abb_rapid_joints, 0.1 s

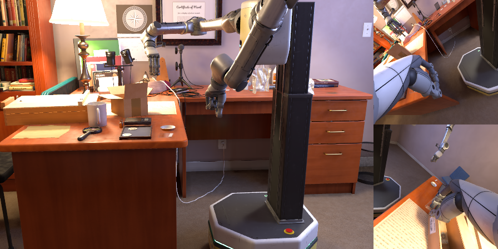R joints 53 75 -53 107 126 -66 -67, 545 -276 970, -2 14 -99, -16 98 14, 2, tips 17 39 134, 25 58 135, 6 58 136, -11 57 131. L joints 67 101 -128 129 -35 14 68, 299 329 861, 0 0 -100, -17 98 0, 0, tips 19 -44 119, 23 -56 120, 7 -49 66, -11 -47 59. Torso joints 743. Camera 516 1695 1186, -7 -97 -25, -100 7 0
T_ROB_R: MoveAbsJ [53.0,74.5,-52.9,106.6,125.9,-65.6,-66.9], vmax, fine, tool0;
T_ROB_R: g_MoveTo 2.0;
T_ROB_R: Set_thumb [16.7,39.4,134.2];
T_ROB_R: Set_index [24.7,57.5,135.3];
T_ROB_R: Set_middle [6.4,57.6,135.7];
T_ROB_R: Set_ring [-11.2,57.2,131.4];
T_ROB_L: MoveAbsJ [66.8,100.6,-127.5,128.7,-34.9,13.8,68.1], vmax, fine, tool0;
T_ROB_L: g_MoveTo 0.0;
T_ROB_L: Set_thumb [18.8,-43.9,119.3];
T_ROB_L: Set_index [23.4,-55.9,120.0];
T_ROB_L: Set_middle [7.3,-48.8,65.9];
T_ROB_L: Set_ring [-11.2,-46.9,58.8];
Set_torso [743.3];

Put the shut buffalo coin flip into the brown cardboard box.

T_ROB_R: MoveAbsJ [59.6,65.3,-54.5,95.4,123.2,-75.0,-70.6], vmax, fine, tool0;
T_ROB_R: g_MoveTo 0.0;
T_ROB_R: Set_thumb [12.8,54.7,129.0];
T_ROB_R: Set_index [22.6,48.5,132.3];
T_ROB_R: Set_middle [6.1,55.1,134.7];
T_ROB_R: Set_ring [-11.1,56.2,131.2];
T_ROB_L: MoveAbsJ [66.1,100.4,-127.2,128.6,-34.2,13.6,67.3], vmax, fine, tool0;
T_ROB_L: Set_thumb [18.0,-38.9,121.1];
T_ROB_L: Set_index [20.8,-62.2,123.1];
T_ROB_L: Set_middle [7.3,-48.8,68.9];
T_ROB_L: Set_ring [-11.2,-45.9,60.8];
Set_torso [745.4];
